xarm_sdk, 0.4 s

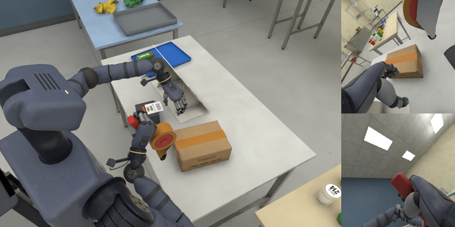R 340 63 410, 46 86 20, 54 -45 71, 0, tips -4 19 121, 20 36 76, 5 31 74, -8 22 71, -18 24 77. L 578 114 192, 0 0 -100, 0 100 0, 72, tips 15 -3 124, 21 -90 126, 4 -90 125, -13 -91 122, -27 -91 109. Base. Camera 28 -435 1024, 46 48 -75, 70 -72 -3
right.set_servo_cartesian([339.6, 63.4, 410.2, 74.0, -42.2, 162.8])
right.set_gripper_position(0)
right.move_thumb(-4.5, 19.3, 121.2)
right.move_index(20.0, 35.6, 75.7)
right.move_middle(5.2, 30.6, 74.4)
right.move_ring(-7.5, 21.8, 71.3)
right.move_little(-17.8, 23.6, 77.4)
left.set_servo_cartesian([578.0, 114.4, 192.1, -179.9, 0.1, 179.7])
left.set_gripper_position(634)
left.move_thumb(15.3, -3.5, 124.1)
left.move_index(20.6, -90.1, 125.7)
left.move_middle(4.1, -90.1, 125.3)
left.move_ring(-12.6, -91.1, 121.6)
left.move_little(-26.9, -91.1, 108.5)
base.move(0.0, 0.0, 0.0)

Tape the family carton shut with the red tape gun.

right.set_servo_cartesian([422.6, 58.3, 406.8, 74.2, -46.7, 156.4])
right.move_thumb(-8.1, 23.8, 120.0)
right.move_index(20.0, 34.8, 71.5)
right.move_middle(5.1, 31.0, 71.7)
right.move_ring(-7.8, 22.1, 68.3)
right.move_little(-15.2, 24.2, 76.9)
left.set_servo_cartesian([577.8, 114.5, 192.2, -179.9, 0.1, 179.8])
left.set_gripper_position(630)
left.move_thumb(14.6, -3.1, 123.9)
left.move_index(20.6, -90.2, 125.7)
left.move_middle(4.1, -90.3, 125.3)
left.move_ring(-12.6, -90.4, 121.8)
left.move_little(-27.2, -92.7, 107.6)
